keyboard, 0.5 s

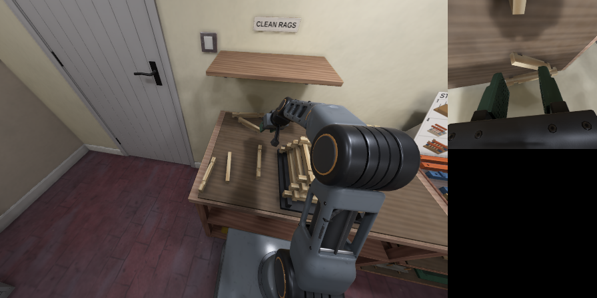R 205 463 553, -17 86 48, -98 -14 -10, 41. Base. Camera 1398, 0 74 67, 100 0 0

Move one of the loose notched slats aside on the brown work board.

> a10 f30 w62 i1 q19 l6
